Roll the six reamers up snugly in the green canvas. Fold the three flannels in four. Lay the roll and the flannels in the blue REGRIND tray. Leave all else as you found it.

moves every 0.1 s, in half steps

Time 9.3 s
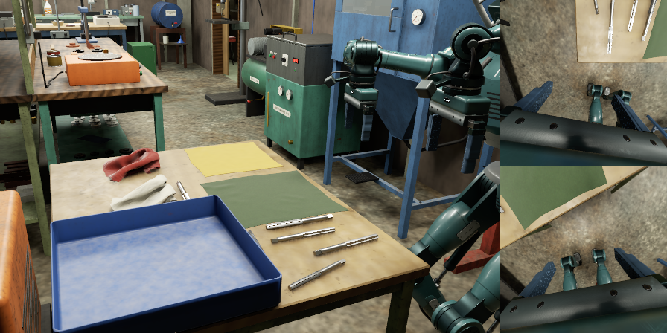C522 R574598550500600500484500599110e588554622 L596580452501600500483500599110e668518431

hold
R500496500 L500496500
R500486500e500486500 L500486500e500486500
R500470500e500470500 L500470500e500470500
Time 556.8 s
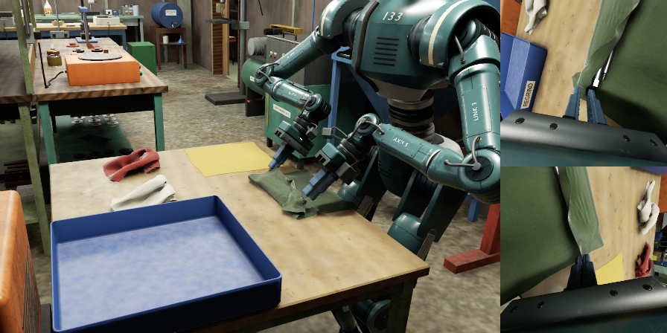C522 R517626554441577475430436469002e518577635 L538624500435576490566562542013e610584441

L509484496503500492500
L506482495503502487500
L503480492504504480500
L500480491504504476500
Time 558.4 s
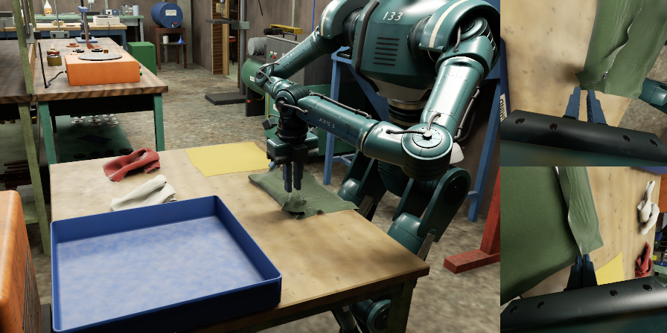C522 R517626554441577475430436469002e518577635 L527616494509599507591489540013e581573444

L480502496504502478500e461476511
L487500496502502486500e471478505
L492500497500502491500
L497502499500500496500
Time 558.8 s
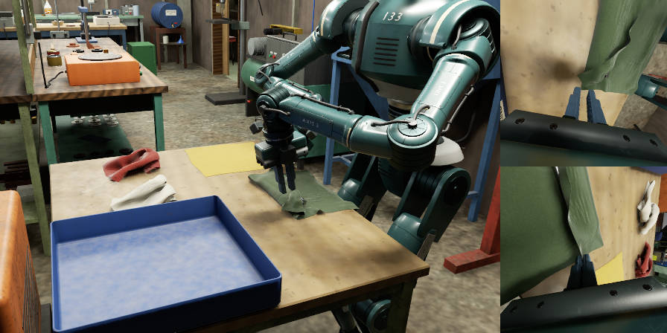C522 R517626554441577475430436469002e518577635 L524617493519598508590479539013e574569445

hold
L500500500
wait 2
L500500500500500500527
L499504503502500495500
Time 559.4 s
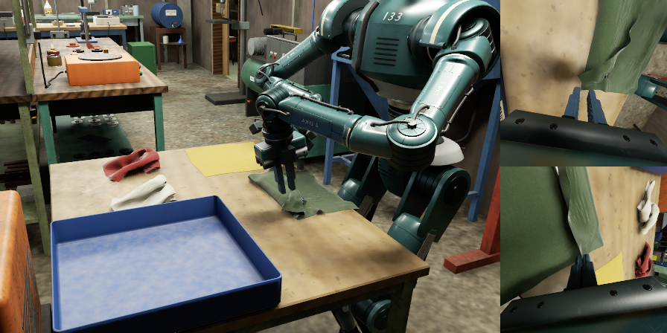C522 R517626554441577475430436469002e518577635 L524617493519598508590479539015e574569445

L499508503505500488500e487490504
L498512505510502479500e478484509
L496516504512500474500e473490518
L496518506511500472500e470492524
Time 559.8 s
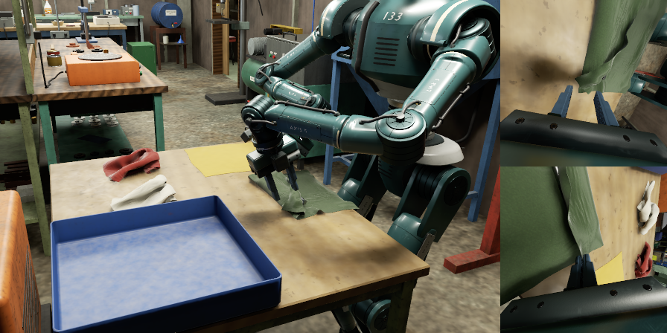C522 R517626554441577475430436469002e518577635 L524619494532594514586465537040e570568448

L496518506511500472500e468490525
L496516506511502472500e469494531
L498516505510502475500e471496530
L500518504508500485500e479494520
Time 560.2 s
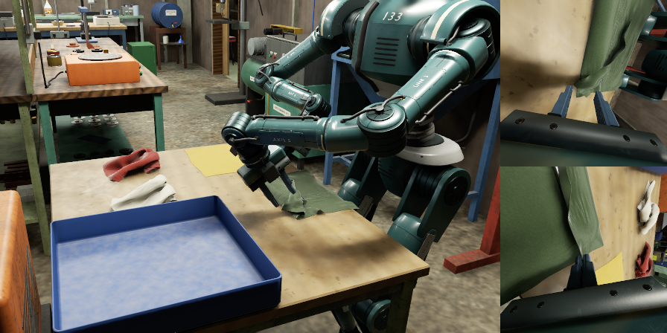C522 R517626554441577475430436469002e518577635 L523623495552583522576444532040e563566454

L499520503504500494500e489496510
L499522503
L501520502
L504518503
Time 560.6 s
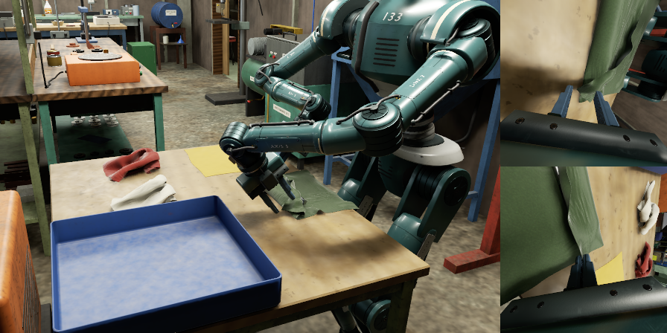C522 R517626554441577475430436469002e518578635 L523628495553582523575443532040e562566456

L504514503
L507510505
L511504504
L511500504
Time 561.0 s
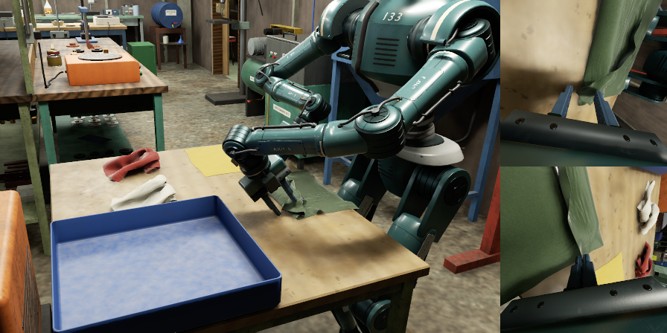C522 R517626554441577475430436469002e518578635 L525629496553582523576443532040e563568456

L511498504
L512498505
L511498504
L508500503
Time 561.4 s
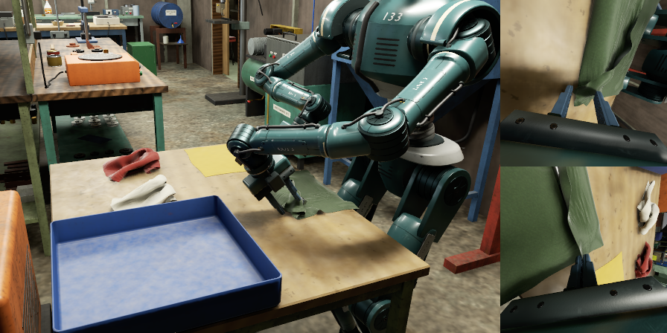C522 R517626554441577475430436469002e518578635 L527629497552582523576443532040e564568454

L504500503
hold
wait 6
L502500499
hold
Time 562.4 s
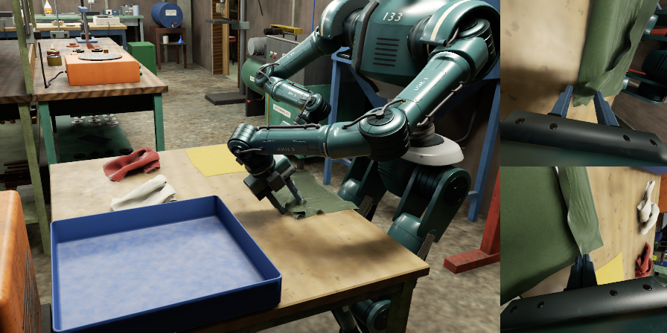C522 R517626554441577475430436469002e518578635 L527629498553582523576443532040e564568454

hold
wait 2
L500498500
hold
L500496500
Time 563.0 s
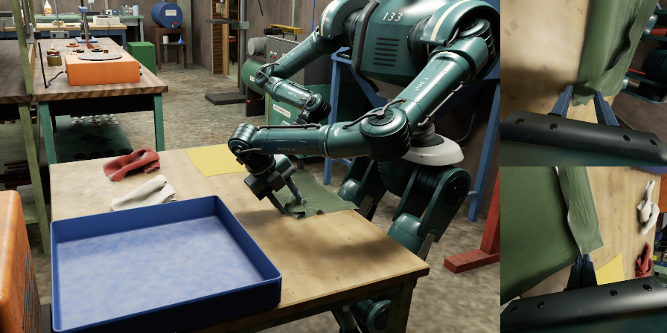C522 R517626554441577475430436469002e518578635 L528629498553582523576443532040e564568454

L501494502
L501490502
L501490502
L503488501499498498500
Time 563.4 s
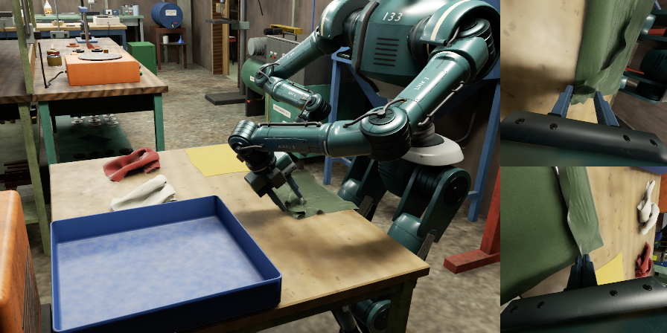C522 R517626554441577475430436469002e518578635 L528627498553582523575443532040e565568454

L504488503
L502490504
L502492504
L503494501
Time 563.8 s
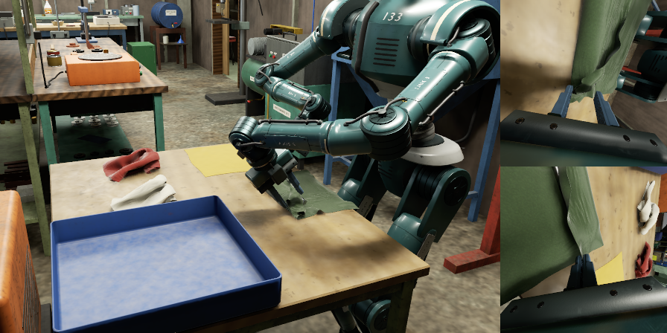C522 R517626554441577475430436469002e518578635 L528625499553582523575442533040e565567453

hold
L500498500
hold
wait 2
L500500500499500503500
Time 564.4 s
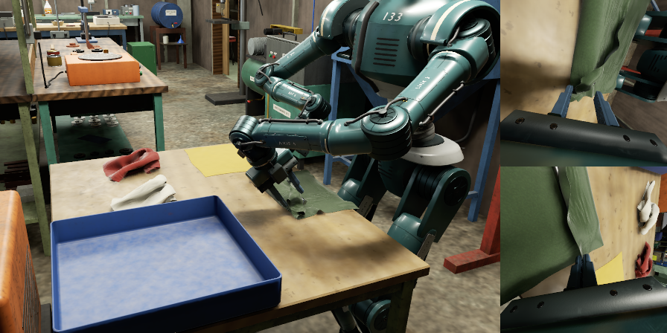C522 R517626554441577475430436469002e518578635 L529624498553582523575442533040e565567453

L500502500498500505500
L500502500496500511500
L501504502493502517500
L503504501491502522500
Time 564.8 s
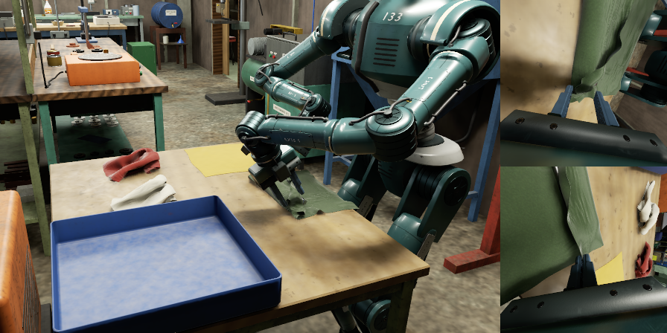C522 R517626554441577475430436469002e518578635 L529625499545587519580451534040e566567451

L503504501489500528500
L501504502489500528500
L500506500488500529500
L502506499488500529500e519492479
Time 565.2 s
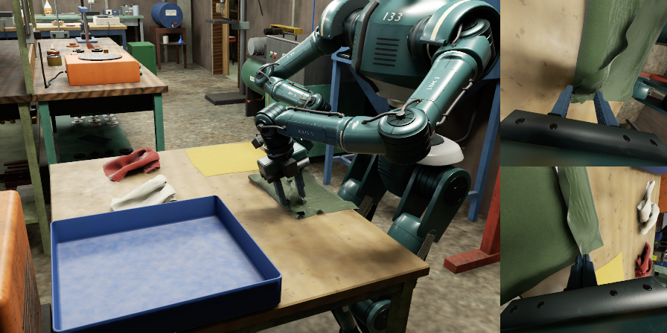C522 R517626554441577475430436469002e518578635 L529626499528595512588469537040e571566446

L502504499489500528500
L500502500490500525500
L500504500492500520500
L499502503496500513500
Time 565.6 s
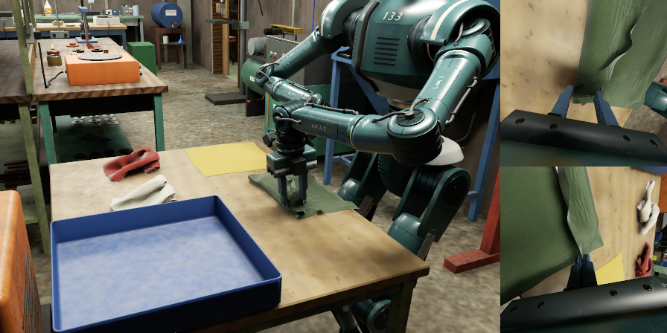C522 R517626554441577475430436469002e518577635 L529627499509599504592490539040e574565443

L500502500
L500502500499500503500
hold
hold
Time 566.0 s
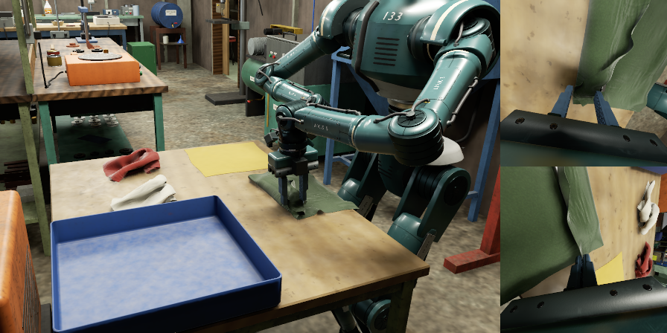C522 R517626554441577475430436469002e518577635 L529627499507600503592492539040e575566442

hold
L500500500500500500490
L500500500500500500490
L500500500500500500490
L500500500500500500490
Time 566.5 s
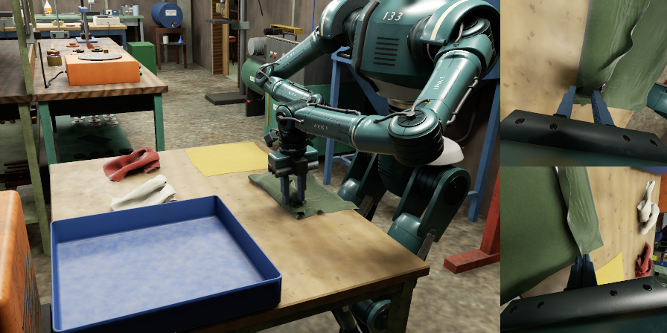C522 R517626554441577475430436469002e518577635 L529627499507600503592492539030e575566442

L500500500500500500490
L500500500500500500490
L500500500500500500490
L500500500500500500492
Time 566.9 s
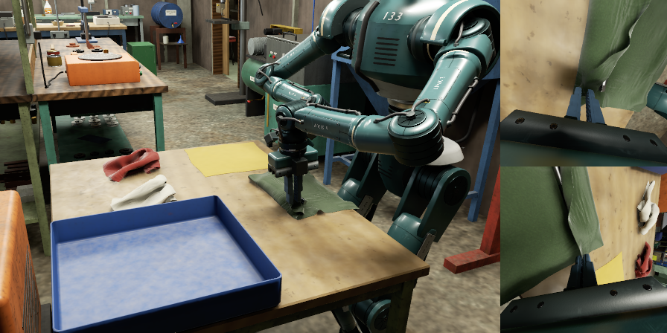C522 R517626554441577475430436469002e518577635 L529627499507600503592492539007e575566442

L500500500500500500495
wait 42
L499500498
hold
hold
L497500499501500497500
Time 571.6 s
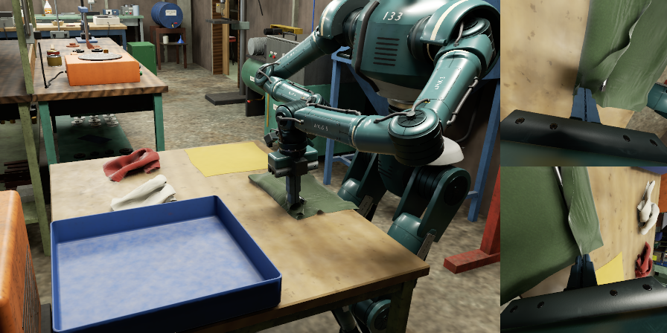C522 R517626554441577475430436469002e518577635 L529627499507600503592492539001e575566442

hold
hold
L499500498
hold
L497500499500498500500
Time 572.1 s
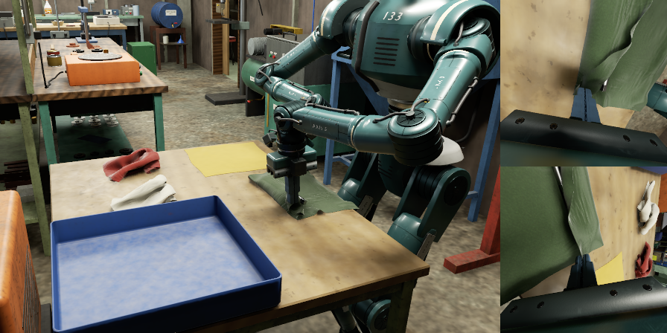C522 R517626554441577475430436469002e518577635 L529627499508600503592491539001e575566443

hold
hold
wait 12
L500498500499500503500
L502496499498500505500
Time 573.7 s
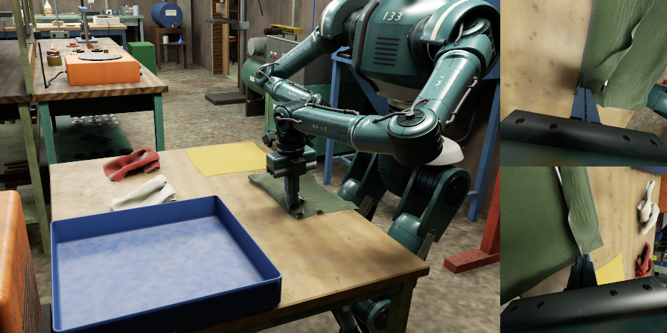C522 R517626554441577475430436469002e518577635 L529627499508600503591492539001e575566443

L502492499498500505500
L504490498497500508500
L504488498495500512500
L504488500495502512500
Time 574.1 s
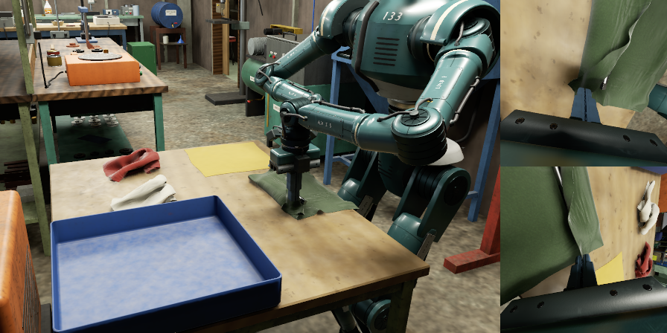C522 R517626554441577475430436469002e518577635 L529625498503600501592497540001e576565441

L506488499495502512500
L508490498496500513500
L509492500494500514500
L509494500495500512500
